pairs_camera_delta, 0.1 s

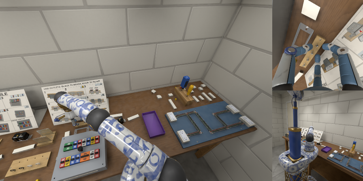R -432 228 779, 0 74 67, -26 -65 72, 32, tips 0 -24 146, 21 11 146, -21 12 147. Base. Camera 1624, 0 -74 -67

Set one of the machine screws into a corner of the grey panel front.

position x=-1 y=+5 z=+4 rotation rx=+0.1 ry=-0.1 rz=+0.1 grip=-3 thumb thumb_x=+0 thumb_y=+2 thumb_z=+0 index index_x=-2 index_y=-1 index_z=+0 middle middle_x=+3 middle_y=-1 middle_z=+0
